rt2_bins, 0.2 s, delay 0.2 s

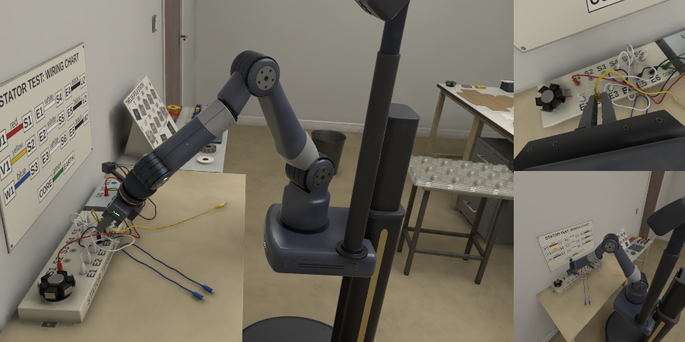R 601 220 154, 60 -15 -79, -13 -99 9, 10. Base. Camera 274 1225 794, -4 -91 -42, -100 2 7

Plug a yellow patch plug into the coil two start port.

0 152 129 109 131 122 126 254 128 128 128
